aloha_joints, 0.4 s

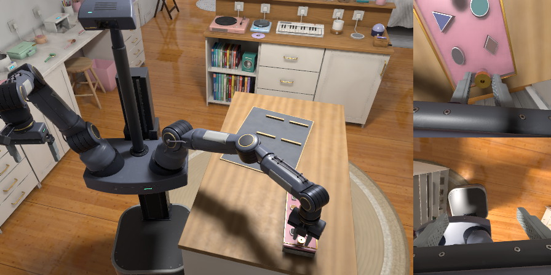R joints -12 10 14 67 -22 110 20, 397 -203 1284, 0 0 -100, 0 -100 0, 110. L joints -127 -60 -117 27 -71 95 111, 501 646 960, 0 0 -100, 60 80 0, 32. Torso joints 531. Base. Camera 1144 317 1983, -76 1 -65, 2 100 -1
[-2.212, -1.055, -2.049, 0.464, -1.236, 1.657, 1.934, 0.29, -0.211, 0.180, 0.245, 1.175, -0.381, 1.927, 0.348, 1.00, 0.531, 0.000, 0.000, 0.000]

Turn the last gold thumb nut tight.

[-2.220, -1.058, -2.056, 0.448, -1.232, 1.662, 2.117, 0.00, -0.211, 0.181, 0.245, 1.175, -0.381, 1.927, 0.347, 1.00, 0.531, 0.000, 0.000, 0.000]
